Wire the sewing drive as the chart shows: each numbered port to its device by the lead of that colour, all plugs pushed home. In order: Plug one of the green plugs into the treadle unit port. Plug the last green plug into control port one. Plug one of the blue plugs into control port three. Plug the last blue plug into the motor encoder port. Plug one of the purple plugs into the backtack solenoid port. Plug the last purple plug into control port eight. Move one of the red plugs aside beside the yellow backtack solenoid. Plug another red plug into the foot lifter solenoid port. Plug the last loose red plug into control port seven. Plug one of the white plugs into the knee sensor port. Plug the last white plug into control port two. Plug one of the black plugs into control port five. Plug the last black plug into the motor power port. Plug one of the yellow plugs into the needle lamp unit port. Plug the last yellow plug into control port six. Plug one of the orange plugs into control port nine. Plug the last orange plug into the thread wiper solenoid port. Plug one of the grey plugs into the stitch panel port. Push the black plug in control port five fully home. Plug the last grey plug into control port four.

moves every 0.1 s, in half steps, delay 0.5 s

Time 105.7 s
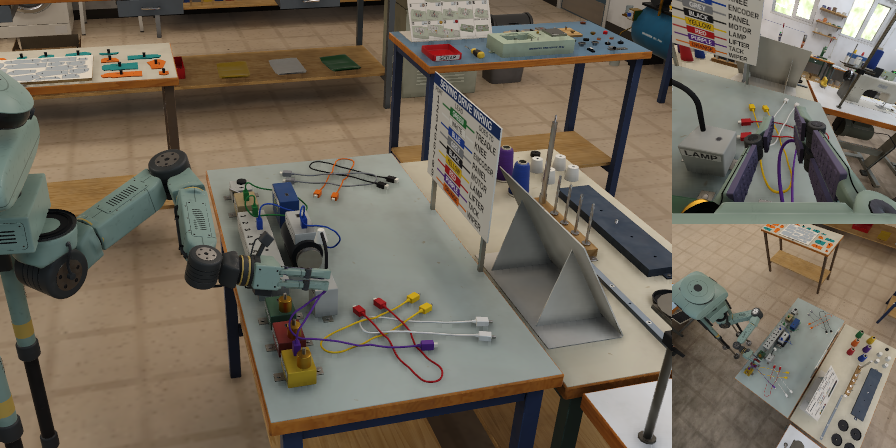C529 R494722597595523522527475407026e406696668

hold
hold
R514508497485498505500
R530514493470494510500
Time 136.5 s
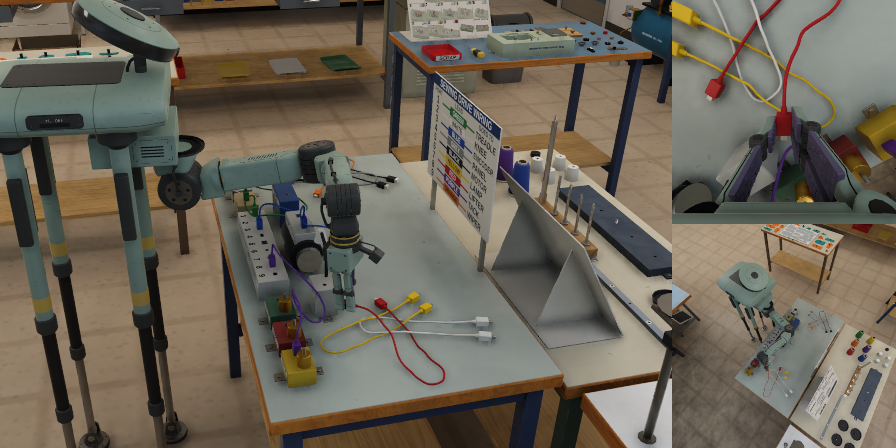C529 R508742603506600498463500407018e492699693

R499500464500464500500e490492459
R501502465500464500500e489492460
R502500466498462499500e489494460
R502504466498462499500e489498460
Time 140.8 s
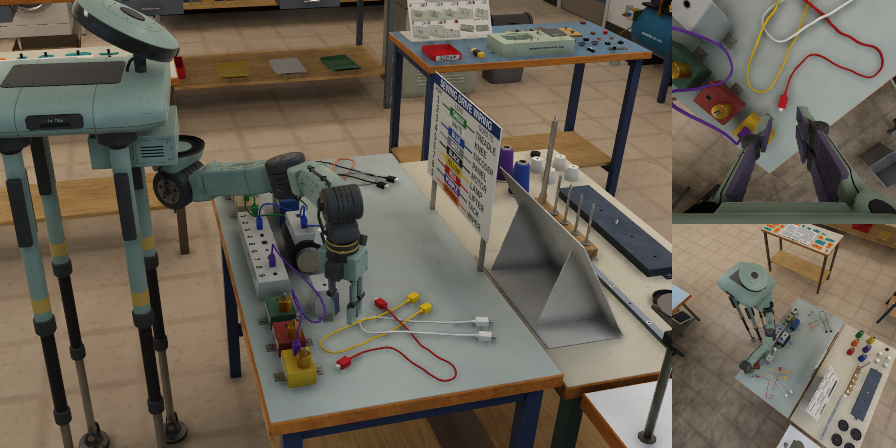C529 R506725572504600504587499451031e475689651

B493487500
B490482500
B487478500
B484474500
B482470500
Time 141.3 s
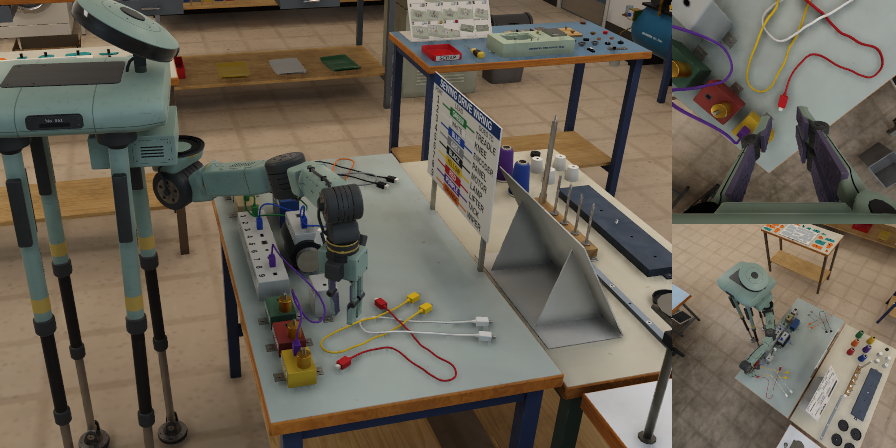C529 R506725571504600504587498451031e475689651

B481466500
B479463500
B477461499
B476459499
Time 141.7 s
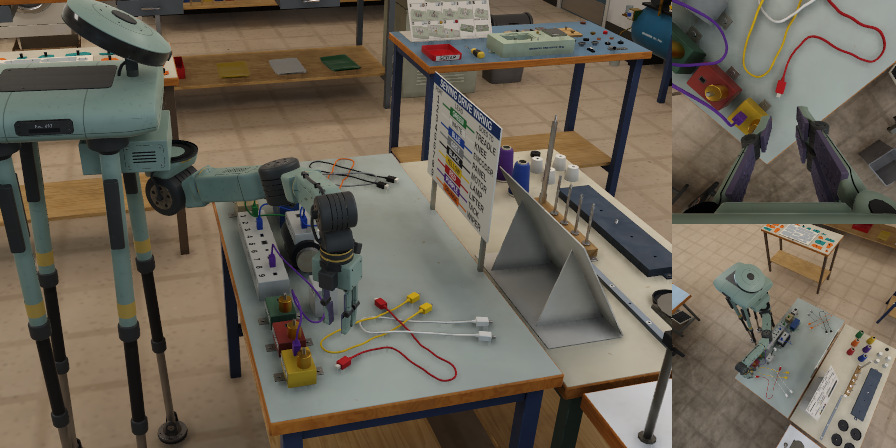C529 R502725562504600504587498451031e472689644

B475457500
B475456500
B475457500
B475458500
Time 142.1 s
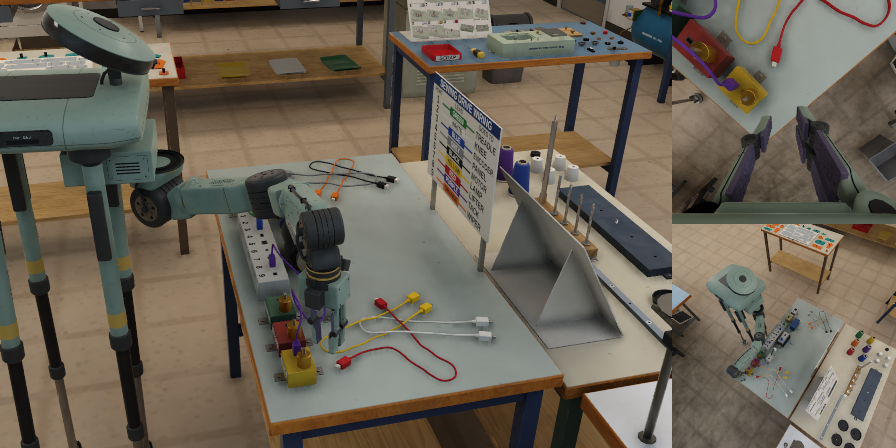C529 R496725546504600504587499451031e466689628

B476459500
B478462500
B479464500
B480466500
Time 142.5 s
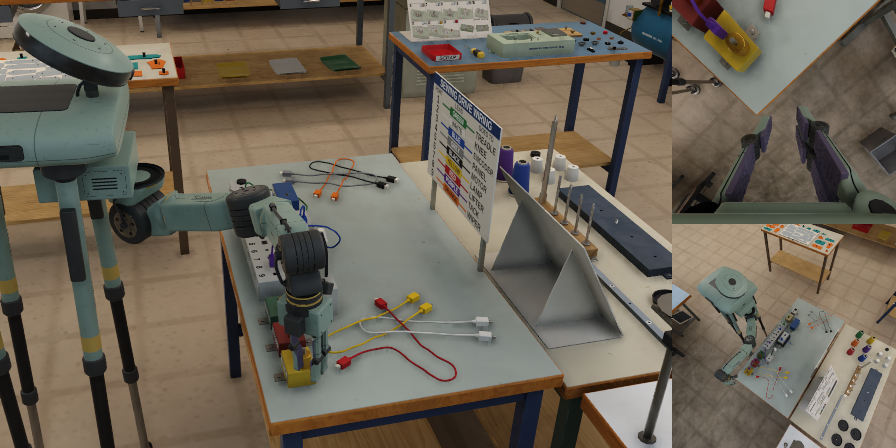C529 R487725526504600504587498451031e457689608

B482469500
B485474500
R501500503 B487478500
B490483499
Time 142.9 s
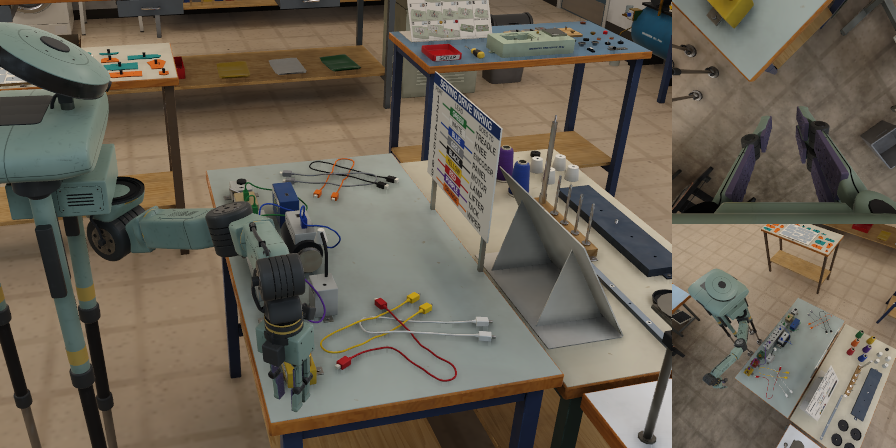C529 R480725507504600504587499451031e450689589

B493487499
B496492500
hold
hold
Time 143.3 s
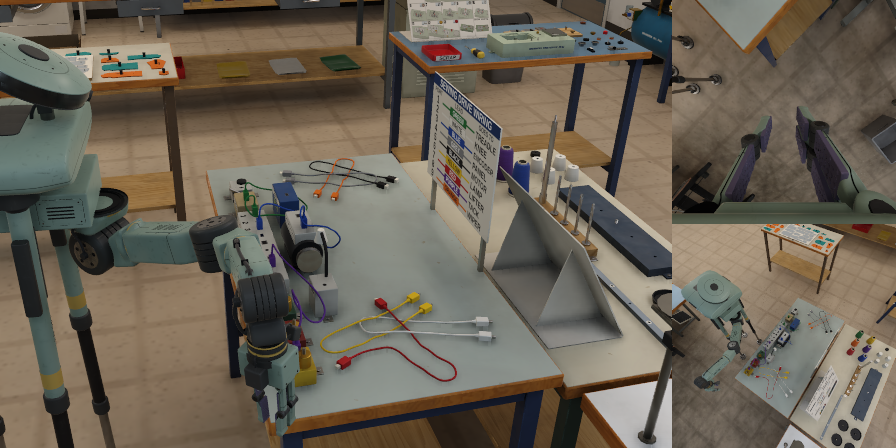C529 R474725494504600504587499451031e444689574

hold
hold
R503500507500498500500
R517500541500484500500
